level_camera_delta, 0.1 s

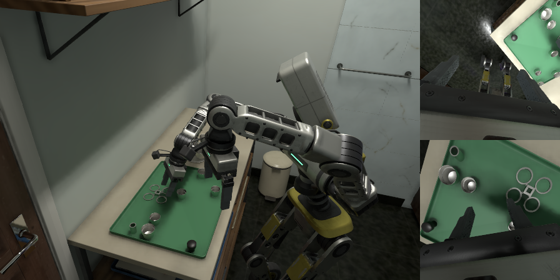R -137 744 850, -32 94 -13, -38 0 92, 61. L 38 467 540, 0 100 0, -33 0 95, 110. Base. Camera 869, 2 52 86, 100 -5 0

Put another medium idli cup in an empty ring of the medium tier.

R480513450501503497500 L500500500 B500500500
